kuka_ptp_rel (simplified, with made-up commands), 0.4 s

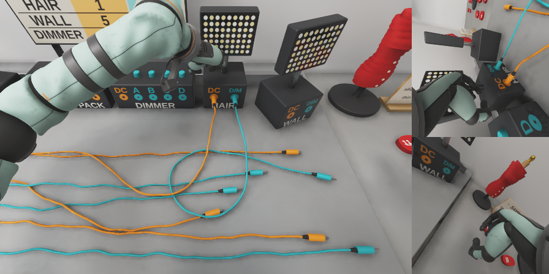R joints 78 127 -68 137 86 -58 83, 439 -413 876, -1 0 -100, 95 -31 -1, 10, tips 15 23 91, 15 56 91, 6 36 63. L joints 92 37 -48 88 79 -78 1, 672 0 916, 55 15 -82, -25 97 0, 8, tips 15 -24 90, 15 -54 92, 6 -36 62. Torso joints 113. Base. Head 0 34. Camera 244 -3 1203, 61 0 -79, 0 -100 0

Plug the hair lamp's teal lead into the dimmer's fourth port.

R: PTP_REL {A1 0.08, A2 -0.27, A3 0.54, A4 0.45, A5 0.11, A6 -0.98, A7 0.91}
R: GRIP(10.6)
L: PTP_REL {A1 -0.33, A2 0.48, A3 0.24, A4 0.38, A5 0.16, A6 0.18, A7 -0.21}
L: GRIP(8.3)
SET_base({forward -0.2, left 59.6, turn_left -0.10})
